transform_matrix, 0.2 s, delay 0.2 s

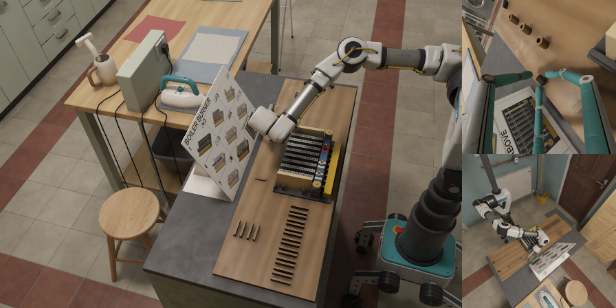R 681 -66 30, 10 -70 -71, -10 70 -71, 30, tips 0 -21 200, 18 10 199, -19 11 199. Base. Camera 321 1094 1202, 29 -60 -74, -93 -36 -7
matrix: -0.990 -0.100 0.099 0.681 -0.140 0.701 -0.699 -0.066 0.001 -0.706 -0.708 0.030; gripper: 0.030; thumb: 0.000 -0.021 0.200; index: 0.018 0.010 0.199; middle: -0.019 0.011 0.199
base: 0.000 0.000 0.000

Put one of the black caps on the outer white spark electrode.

matrix: -0.990 -0.101 0.100 0.681 -0.142 0.702 -0.698 -0.066 0.001 -0.705 -0.709 0.029; gripper: 0.013; thumb: 0.000 -0.009 0.200; index: 0.009 0.005 0.199; middle: -0.009 0.006 0.199
